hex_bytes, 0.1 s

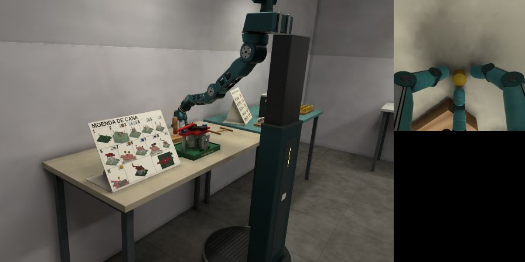R -92 558 1943, 0 100 0, 92 0 -39, 36, tips 0 -26 152, 23 13 152, -23 13 153. Base. Camera 576, 1 27 96, 100 -4 0

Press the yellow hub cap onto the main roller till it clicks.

7F7801807800800800C01800800800800800800800800800800800800
